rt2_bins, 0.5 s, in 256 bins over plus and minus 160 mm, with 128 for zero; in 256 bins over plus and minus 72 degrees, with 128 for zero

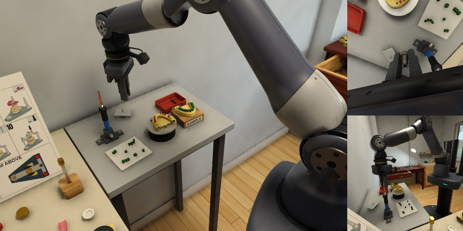R 637 -95 137, 0 0 -100, -35 94 0, 15. Base. Camera 127 452 599, 42 -68 -60, -87 -49 -5

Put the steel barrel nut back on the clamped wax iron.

0 143 163 170 128 128 165 237 128 128 128
